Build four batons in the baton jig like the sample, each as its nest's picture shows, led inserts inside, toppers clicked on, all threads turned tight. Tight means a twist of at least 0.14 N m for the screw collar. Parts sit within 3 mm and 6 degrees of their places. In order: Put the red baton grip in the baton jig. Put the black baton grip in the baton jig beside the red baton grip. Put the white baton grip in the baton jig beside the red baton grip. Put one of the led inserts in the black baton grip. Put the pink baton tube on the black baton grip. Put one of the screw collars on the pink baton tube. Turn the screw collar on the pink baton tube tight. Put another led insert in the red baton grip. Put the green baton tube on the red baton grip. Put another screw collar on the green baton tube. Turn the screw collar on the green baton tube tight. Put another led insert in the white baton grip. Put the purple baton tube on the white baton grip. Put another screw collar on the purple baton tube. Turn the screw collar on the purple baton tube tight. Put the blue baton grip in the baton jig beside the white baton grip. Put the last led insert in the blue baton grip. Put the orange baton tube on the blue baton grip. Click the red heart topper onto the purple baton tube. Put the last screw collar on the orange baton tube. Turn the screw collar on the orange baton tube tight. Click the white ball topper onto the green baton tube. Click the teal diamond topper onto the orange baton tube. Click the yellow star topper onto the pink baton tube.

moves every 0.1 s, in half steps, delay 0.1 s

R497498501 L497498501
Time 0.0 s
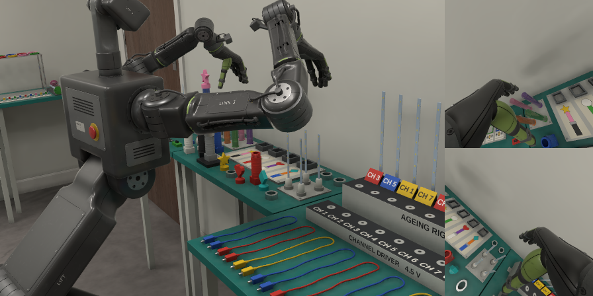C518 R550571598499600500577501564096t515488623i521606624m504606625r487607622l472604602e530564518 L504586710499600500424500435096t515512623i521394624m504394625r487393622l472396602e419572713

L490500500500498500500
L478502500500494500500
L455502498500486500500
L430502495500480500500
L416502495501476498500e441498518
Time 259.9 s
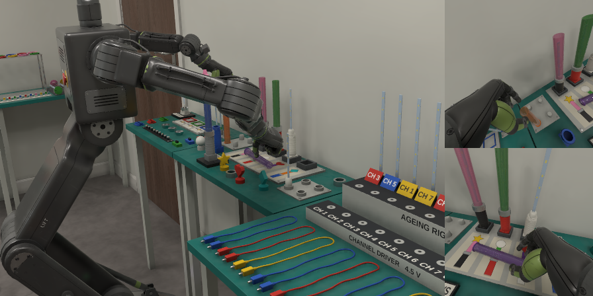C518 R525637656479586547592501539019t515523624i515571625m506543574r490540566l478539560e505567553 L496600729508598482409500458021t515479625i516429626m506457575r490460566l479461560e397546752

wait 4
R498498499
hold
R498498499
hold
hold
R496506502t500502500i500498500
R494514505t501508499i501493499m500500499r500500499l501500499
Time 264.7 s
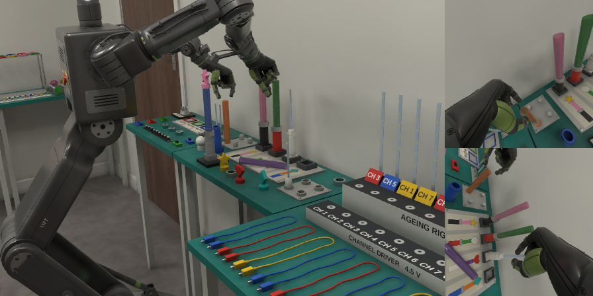C518 R531587660535593488532500595002t515535624i516560625m507544574r490540566l479539559e503511572 L496601729508598482409500458021t515479625i516429626m506457575r490460566l479461560e397546752

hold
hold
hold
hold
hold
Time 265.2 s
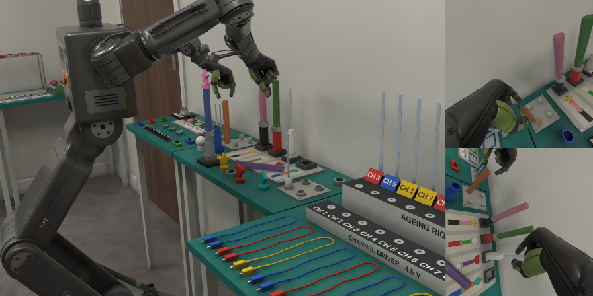C518 R531587660535593488532500595003t515534624i516560625m506544574r490540566l478539560e503511572 L496600729508598482409500458021t515479625i516429626m506457575r490460566l479461560e397546752

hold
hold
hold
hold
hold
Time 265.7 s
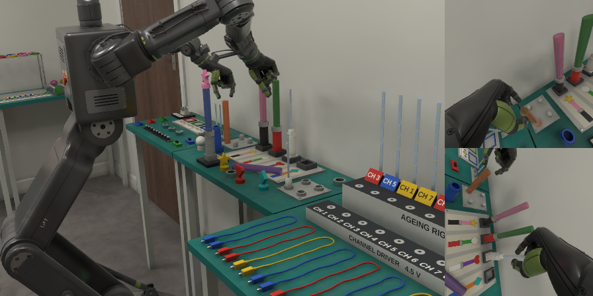C518 R531587660535593488532500595003t515534624i516560625m506544574r490540566l478539560e504511572 L496600729508598482409500458021t515479625i516429626m506457575r490460566l479461560e397546752

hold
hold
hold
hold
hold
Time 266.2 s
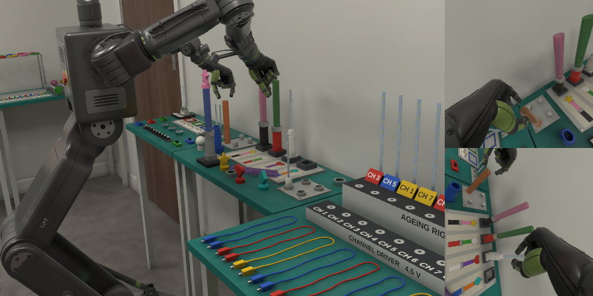C518 R531587660535593488532500595003t515534624i516560625m506544574r490540566l478539560e504511572 L496600729508598482409500458021t515479625i516429626m506457575r490460566l479461560e397546752

hold
hold
R498510489501502506500t500494500i499506500
R495528479504504512500t500489500i499511500
R493554464508510523500
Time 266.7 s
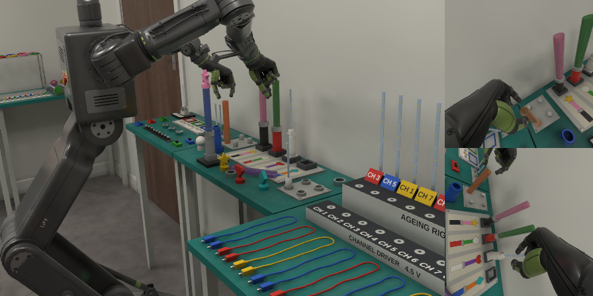C518 R531589659532594488533501594007t515531624i515563625m506544574r490540566l478539560e504512572 L496600729508598482409500458021t515479625i516429626m506457575r490460566l479461560e397546752

R491576450513514531500
R489592439517516539500e516564443
R487602435520518541500e510568436
R485604434522518542500e506588429
R485604434523518540500e499600428
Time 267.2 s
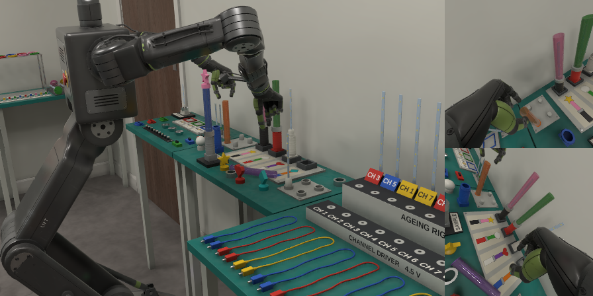C518 R527613645499600500546500589019t515523624i515571625m506544574r490540566l478539560e508526558 L496600729508598482409500458021t515479625i516429626m506457575r490460566l479461560e397546752

R489596439522518535500e490586437
R490586444520516531500e485576448
R491560460514512522500e487558466
R494534477508506513500e490532479
R497514491504502505500
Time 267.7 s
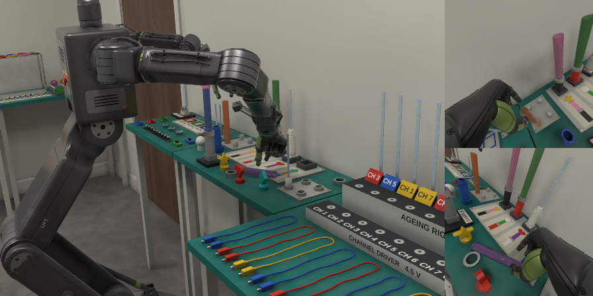C518 R523635632473595518558501581019t515523624i515571625m506544574r490540566l478539560e505548542 L496600729508598482409500458021t515479625i516429626m506457575r490460566l479461560e397546752

hold
hold
hold
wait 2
R497498498
R496498499
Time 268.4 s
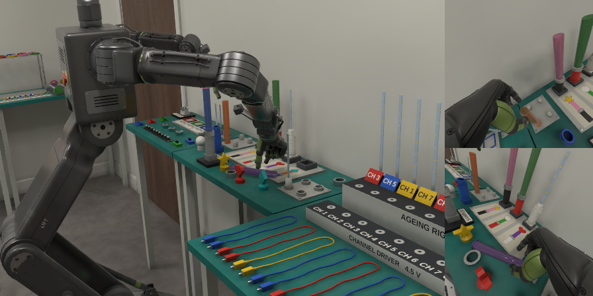C518 R523636631472594519558501581019t515523624i515571625m506544574r490540566l478539560e505550541 L496600729508598482409500458021t515479625i516429626m506457575r490460566l479461560e397547752

hold
hold
hold
R493506503502500501500t500502500i500499500
R488514506t501506499i501494499m500500498r500500498l501500498e499522504
R487522508t500501500i500499500m500499500r501500500l501500500e498530503
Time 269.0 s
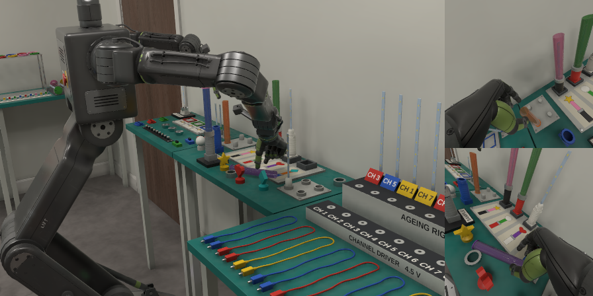C518 R522637632472594520558501581019t515524624i515571625m506544574r490540566l478539560e505550541 L496600729508598482409500458021t515479625i516429626m506457575r490460566l479461560e397547752

R488526506t500504500i500496500m500500499r500500499l500500499
R489524505t500499500i500501500m500500501r500500501l500500501
R492518504t500504499i500495499m500500499r499500499l500500499
Rt500497501i500502501m500500501r500500501l500500501
hold
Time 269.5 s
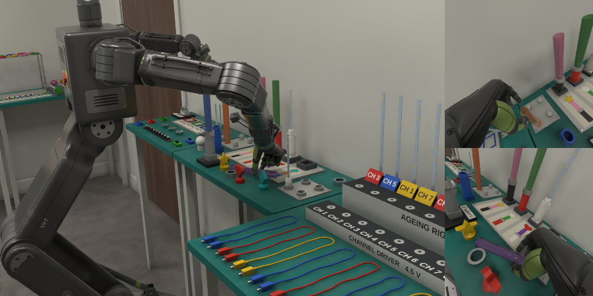C518 R520643634471594520558501581013t515527624i515567625m506543573r490540565l479539559e504556543 L496601729508598482409500458021t515479625i516429626m506457575r490460566l479461560e397546752

R498498499
Rt500505500i500494500
hold
Rt500506500i500493500
Rt500501499i500497499
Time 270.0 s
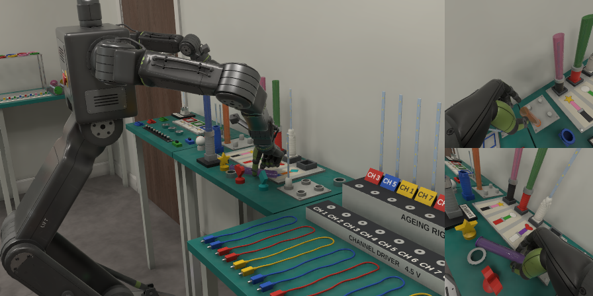C518 R520644634471594520558501581011t515528625i515565626m506543574r490540566l478539560e504557543 L496600729508598482409500458021t515479625i516429626m506457575r490460566l479461560e397546752

Rt500505499i501493498m500500499r500500499l501500499
Rt500509498i501490497m500500497r500500497l501500497
Ri501492498
Rt501510498i501491498m500500497r500500497l501500497
Rm500500497r500500497l501500497
Rm500500497r500500497
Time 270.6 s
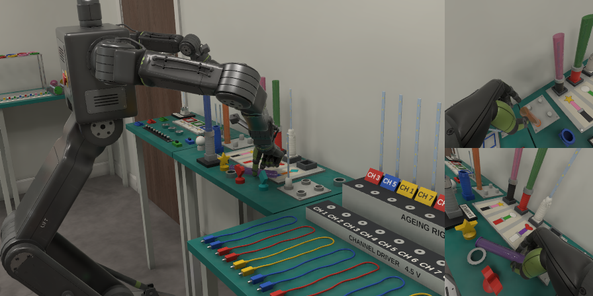C518 R520644634471594520558501581009t515529625i515563626m506543571r490540563l479539557e504557543 L496600729508598482409500458021t515479625i516429626m506457575r490460566l479461560e397546752

Rm500500497r500500497l500500498
Rm500500497r500500497l500500498
hold
R498494499m500500497r499501498l500501498
R500486500
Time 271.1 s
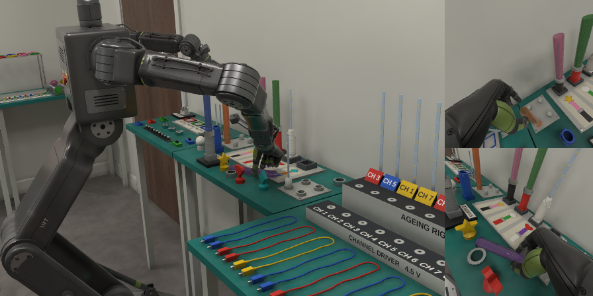C518 R520644634471594520558501581009t515529625i515563626m507544566r491540558l479539553e504557543 L496600729508598482409500458021t515479625i516429626m506457575r490460566l479461560e397546752

R499478502
R499474502m500501498r500501499l500501499
R500472500
R500472500
R500474500r500502499l500501500
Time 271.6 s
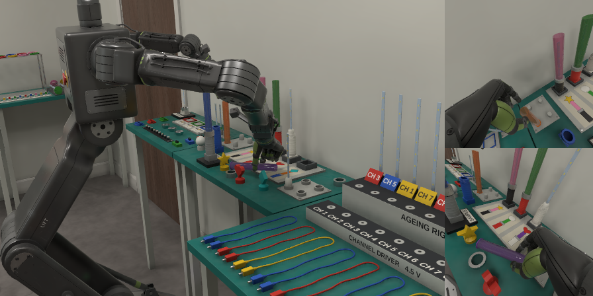C518 R520639635471594520558501581010t515529625i515563626m507544563r490541557l479541551e504554542 L496600729508598482409500458021t515479625i516429626m506457575r490460566l479461560e397546752

R499476502
R499482502
hold
hold
hold
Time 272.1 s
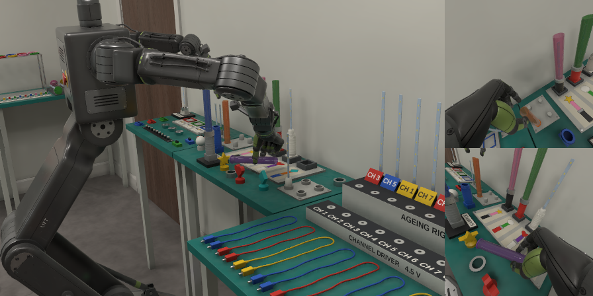C518 R520634635471594520558501581010t515529625i515563626m507545563r490543556l478542551e504552541 L496600729508598482409500458021t515479625i516429626m506457575r490460566l479461560e397546752

hold
R497488501499498497500
R497474501496496495500
R501462506492492490500
R503452509490488483500e509462516
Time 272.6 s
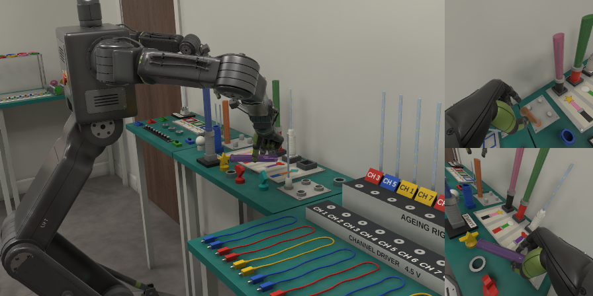C518 R520631635473594518557500582010t515529625i515563626m507545563r490543556l478542551e504550540 L496600729508598482409500458021t515479625i516429626m506457575r490460566l479461560e397546752

R507440515487482476500e511456520
R508432520483478471500e508452523
R513424524483476469500e508446530
R516420526483474464500
R518416530486474461500
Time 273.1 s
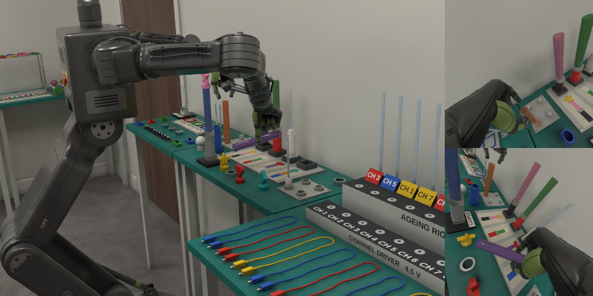C518 R524616639493600503542500591010t515529625i515563626m507545563r490543556l478542551e506538546 L496601729508598482409500458021t515479625i516429626m506457575r490460566l479461560e397547752

R517420529486474461500
R518420527489474460500
R519420525491474460500e496452524
R522420525494474459500e492450521
R522422525495474458500
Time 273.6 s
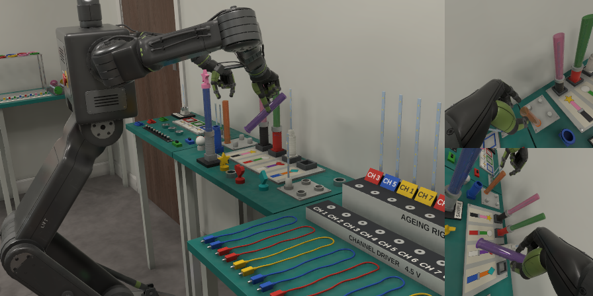C518 R530596646527596494521500598010t515529625i515563626m507545563r490543556l478542551e506525553 L496600729508598482409500458021t515479625i516429626m506457575r490460566l479461560e397546752

R520426524497474459500
R520426524499474460500
R521430522503474461500
R523432523505476462500
R522440520504478466500
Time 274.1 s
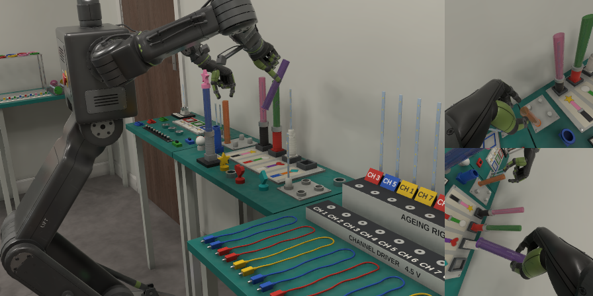C518 R538573655565576504493500600010t515529625i515563626m507545563r490543556l478542551e504516555 L496601729508598482409500458021t515479625i516429626m506457575r490460566l479461560e397546752

R521446519504480469500e496488499
R520456516507482473500
R519468515506486477500
R516478511504490483500
R513486509504492488500
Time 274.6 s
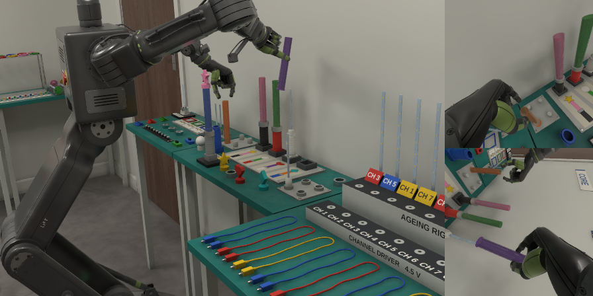C518 R545559661581555520476500597010t515529625i515563626m507545563r490543556l478542551e503515555 L496600729508598482409500458021t515479625i516429626m506457575r490460566l479461560e397546752

R509492508502492490500
R507498507503494492500
R503500502
hold
hold
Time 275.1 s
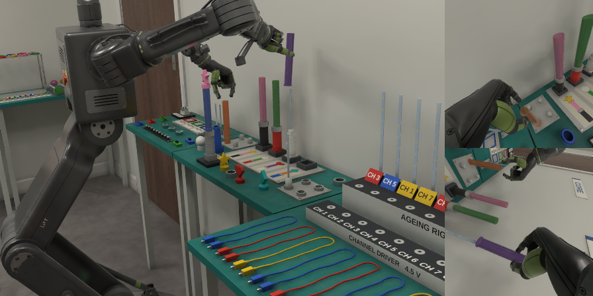C518 R548558664584548526470500595010t515529625i515563626m507545563r490543556l478542551e504517555 L496601729508598482409500458021t515479625i516429626m506457575r490460566l479461560e397546752

hold
hold
R501498496
Rt500509497
hold
R498498496
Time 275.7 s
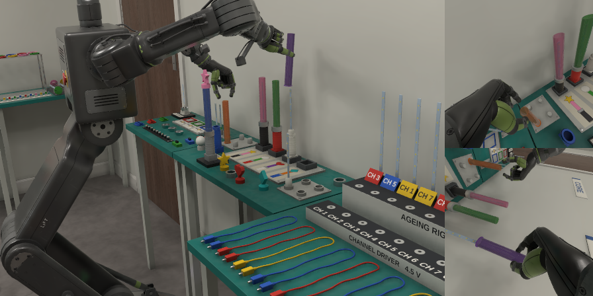C518 R548558664584548526470500595010t515529625i515563626m507545563r490543556l478542551e504517555 L496600729508598482409500458021t515479625i516429626m506457575r490460566l479461560e397546752

hold
hold
R498508496502500494500
R496518495504500488500
R498528496504500491500
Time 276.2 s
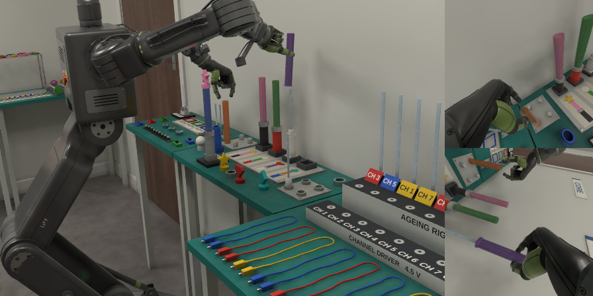C518 R548558664584547526470500595010t515529624i515563626m507545563r490543556l478542551e505519555 L496600729508598482409500458021t515479625i516429626m506457575r490460566l479461560e397546752

R498538496
R499552497501500498500
R499564497
R498574499
R499578497
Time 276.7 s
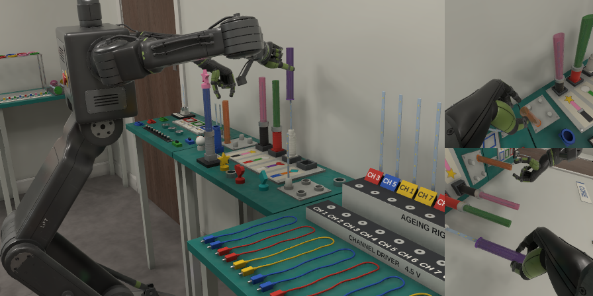C518 R548569664586542527470500595010t515529624i515563626m507545563r490543556l478542551e508532554 L496600729508598482409500458021t515479625i516429626m506457575r490460566l479461560e397546752

R498576496e507562505
R498572496e501556506
R497554498
R498532499
R498514499
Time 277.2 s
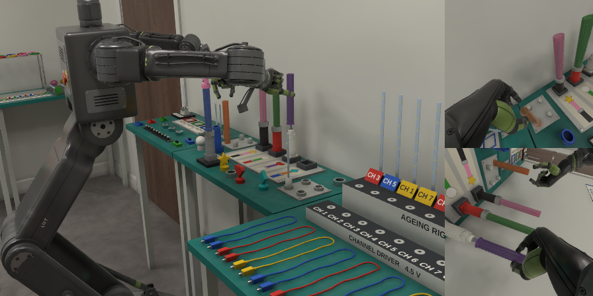C518 R548591664586542527470500595010t515529624i515563626m507545563r490543556l478542551e509548554 L496600729508598482409500458021t515479625i516429626m506457575r490460566l479461560e397546752

hold
hold
hold
R499498497503500499500
R501502496507500500500
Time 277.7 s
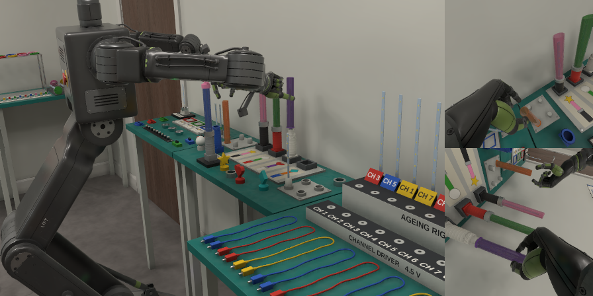C518 R548593664586542527470500595010t515529624i515563626m507545563r490543556l478542551e509550555 L496600729508598482409500458021t515479625i516429626m506457575r490460566l479461560e397546752

R500504493507500500500
R500506493506500499500
R498508496
R499508497
R498508499
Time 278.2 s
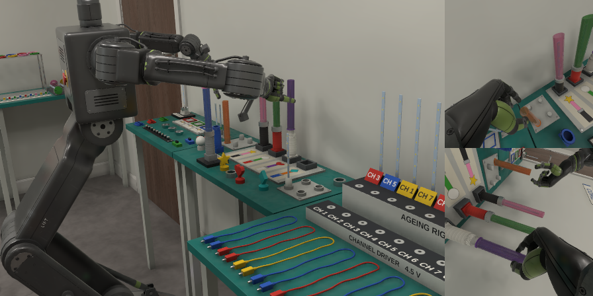C518 R548595663586541529470495595010t515529624i515563626m507545563r490543556l478542551e508555553 L496600729508598482409500458021t515479625i516429626m506457575r490460566l479461560e397546752

R498508499
R499508497
R499508497
hold
R498500499
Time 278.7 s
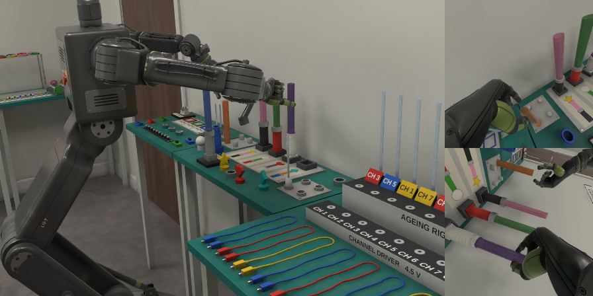C518 R548598663586541529470496595010t515529624i515563626m507545563r490543556l478542551e507557553 L496600729508598482409500458021t515479625i516429626m506457575r490460566l479461560e397546752

hold
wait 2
R498498496t500504499i501495498
Rt499500500i500499500
Rt500498500i500502500
R497498498t500496500i499504500
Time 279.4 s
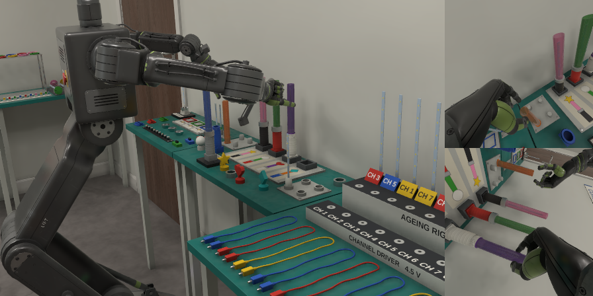C518 R548598663587541529470496595011t514529624i515564626m507545563r490543556l478542551e507558553 L496600729508598482409500458021t515479625i516429626m506457575r490460566l479461560e397546752

R487492494t501494500i500507500m500500502r500499502l500499501
R475484490499502502500t501496500i500504500l500500503
R466478486498512506500t500490500i500510499m500498507r500498506l500499504
R464476482498524513500t500493500m500498508r500499504
R472484473497542522500i500506500m500499507l501497504e508480523
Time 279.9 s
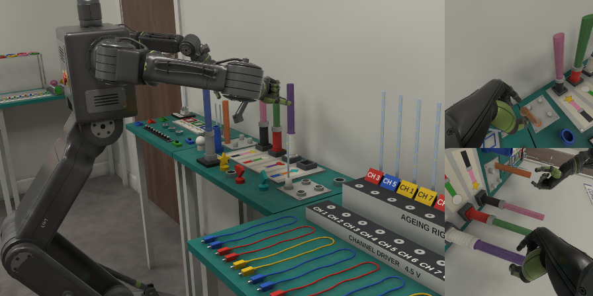C518 R544596662587542527472496596020t515523624i515570626m507544565r490542558l478541553e507556552 L496600729508598482409500458021t515479625i516429626m506457575r490460566l479461560e397546752

R485494463498556528500t500498500m500501504r500500502l501498503e509484536
R498506457498560530500l501499503
R512514458502562533500m499501501r500500502
R521518459507562532500r500500502l500500502
R526520459511562530500m500500501r500500502l500500501
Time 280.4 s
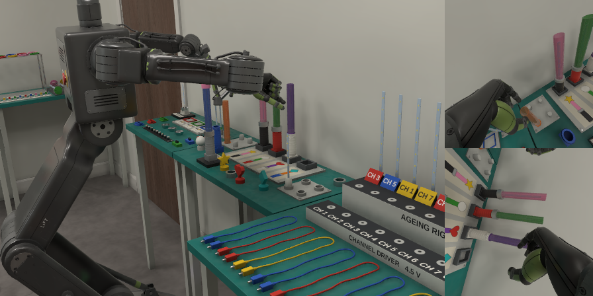C518 R540595652578562489517496598030t515516624i515578626m507543573r490541563l479539558e509553559 L496601729508598482409500458021t515479625i516429626m506457575r490460566l479461560e397546752

R529522459514562529500r500500502e501512523
R532524461518562527500e500512517
R533522462520562524500e499518516
R536524462524562522500e496524512
R536526462526560518500e495524507
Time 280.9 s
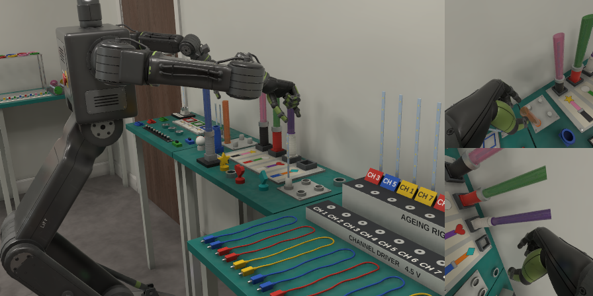C518 R548603640538584461574498567030t515516624i515578626m506544574r490541566l479539560e509558565 L496600729508598482409500458021t515479625i516429626m506457575r490460566l479461560e397547752

R536528462527560514500e494524501
R536528462529562511500e494524501
R535528461531562507500e494524498
R533530462532560503500e493524495
R533532462532560500500
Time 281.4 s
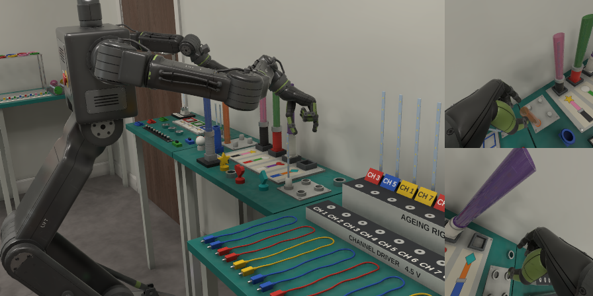C518 R557612630505596474599498514030t515516624i515578626m506544574r490541566l479539560e508564565 L496600729508598482409500458021t515479625i516429626m506457575r490460566l479461560e397546752

R533532462531562497500
R532530464532562493500
R528532466530562489500
R527534465527562485500
R526536469527562482500
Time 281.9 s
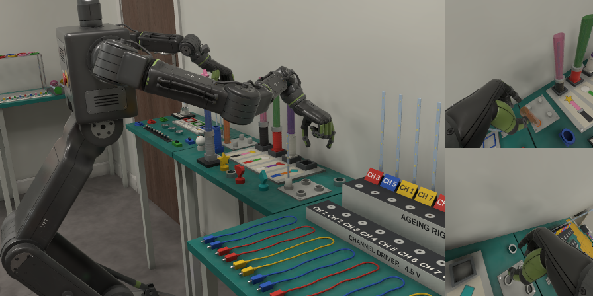C518 R566621622502600502590499456030t515516624i515578626m506544574r490541566l479539560e505572563 L496600729508598482409500458021t515479625i516429626m506457575r490460566l479461560e397546752

R525536471525562478500e489526512
R525538471523562474500e489524519
R522538472521562473500e488528528
R519538477517560473500e487528540
R516538480512558472500e489524551
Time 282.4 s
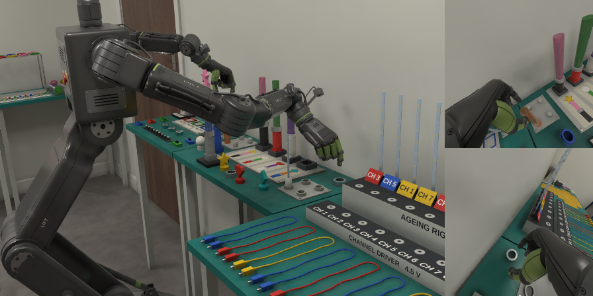C518 R574632615529594516550500414030t515516624i515578626m506544574r490541566l479539560e502580567 L496600729508598482409500458021t515479625i516429626m506457575r490460566l479461560e397546752

R511530484508546479500
R505520489503530485500
R502508494501514491500
hold
hold
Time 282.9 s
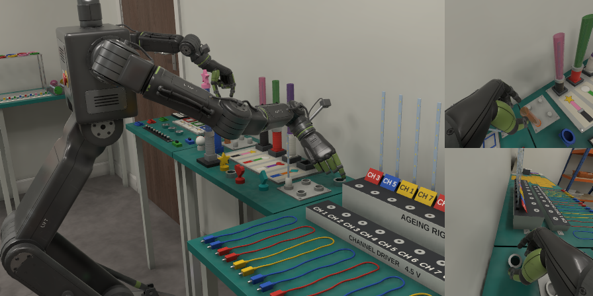C518 R577639611548587508517500401030t515516624i515578626m506544574r490541566l479539560e499584577 L496601729508598482409500458021t515479625i516429626m506457575r490460566l479461560e397546752

hold
R499512497t500503500i500497500
R501524498t501508499i501492499m500500498r500500499l500500499
R498530499502502501500t500503500i500497500m499500500r500499500l501500500
R498526499t501507499i501492499m500500499r500500499l500500499
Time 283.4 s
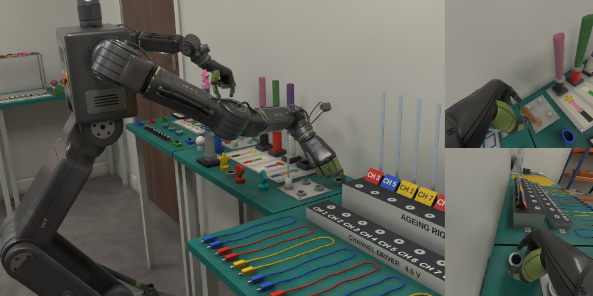C518 R578643611549587508517500401023t515520624i515573625m506544573r490541565l479539559e499585578 L496600729508598482409500458021t515479625i516429626m506457575r490460566l479461560e397546752

R498516499501500498500t500498500i500502500m500500501r500500501l500500501
hold
R498498496t499496501i499504500
Rt499503501i499496500
Ri500496500
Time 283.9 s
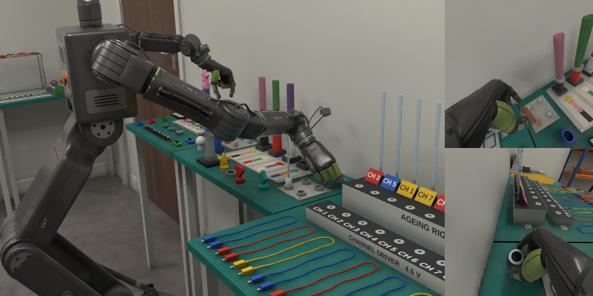C518 R578646611549587508516500401025t515519624i515574625m506544574r490540566l478539560e498586580 L496600729508598482409500458021t515479625i516429626m506457575r490460566l479461560e397546752

Rt500506500i500496500
Rt500505500i500496500
Rt500504499l500500499
Rt501508498i501491498m500500498r500500497l501500498
Rt501514496i502486496m500500497l501500497
R499500497m500500497r500500497
